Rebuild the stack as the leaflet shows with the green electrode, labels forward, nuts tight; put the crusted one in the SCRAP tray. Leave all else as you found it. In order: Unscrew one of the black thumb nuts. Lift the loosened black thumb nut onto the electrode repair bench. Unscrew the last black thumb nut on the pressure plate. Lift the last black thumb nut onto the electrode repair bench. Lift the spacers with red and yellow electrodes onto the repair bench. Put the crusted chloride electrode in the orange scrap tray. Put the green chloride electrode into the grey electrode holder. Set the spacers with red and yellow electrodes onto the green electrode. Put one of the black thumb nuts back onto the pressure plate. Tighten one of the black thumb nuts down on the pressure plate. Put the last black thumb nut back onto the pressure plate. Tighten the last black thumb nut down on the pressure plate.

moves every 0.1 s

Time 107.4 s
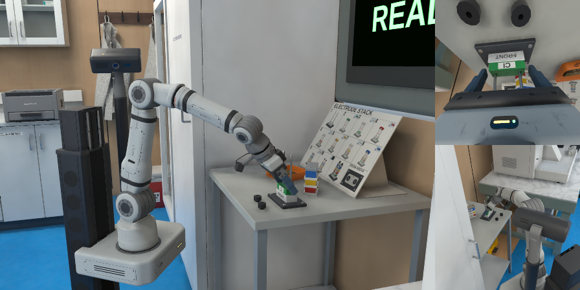C512 R557593534555582515475500597092e443521564

hold
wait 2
R491494498
R481488496
R472483495500503500500
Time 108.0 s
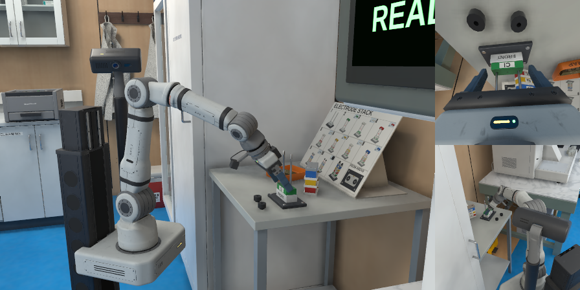C512 R551590533556582514475500597092e440521565

R470482498500505500500
R476483511500508499500
R486485527500512498500
R496487541500515498500
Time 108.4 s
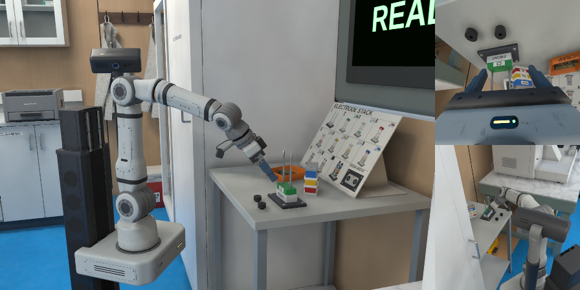C512 R543583540559581506490500599092e426519572

R502486546500517498500
R516487544500517497500
R531488537500517497500
R544491525500517497500
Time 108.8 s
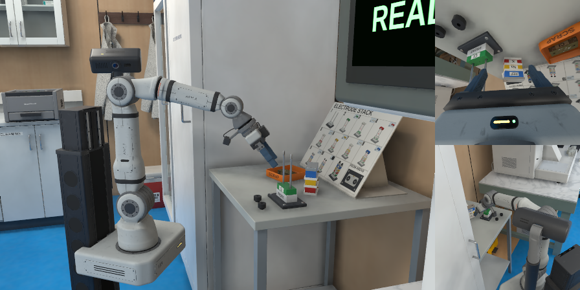C512 R551578557561579490515501599092e422519572

R548493515500517497500
R541495508500514497500
R529496504500510498500
R515497501
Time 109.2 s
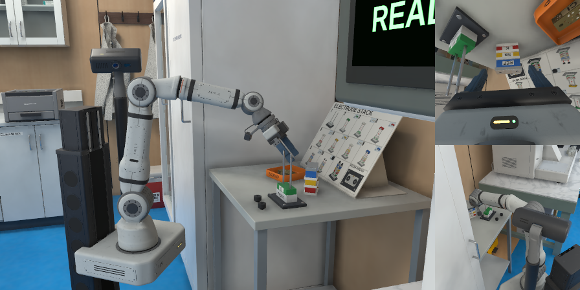C512 R567576561560577479533500594092e438520572

R505499500500502499500
R500500500
hold
R501502500
